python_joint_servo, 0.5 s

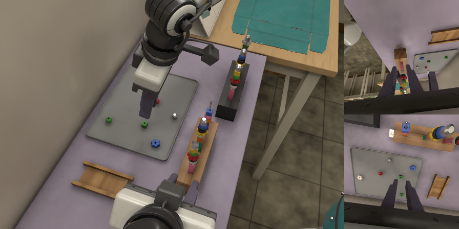R joints 112 47 -116 103 -86 72 -123, 505 -238 90, 18 -1 -98, 5 100 0, 24. L joints 108 29 -117 112 -56 27 145, 384 -72 111, -5 -70 -71, 100 -6 -1, 28. Torso joints 305. Base. Camera 355 151 605, 14 -59 -79, -96 -27 3
right.servo_j([1.954, 0.817, -2.024, 1.806, -1.510, 1.253, -2.148])
right.gripper.move(0.024)
left.servo_j([1.882, 0.512, -2.041, 1.963, -0.976, 0.465, 2.537])
left.gripper.move(0.028)
torso.move(0.305)
base.move(0.000, 0.000, 0.000)

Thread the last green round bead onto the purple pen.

right.servo_j([1.760, 0.560, -1.968, 1.256, -1.403, 1.248, -2.412])
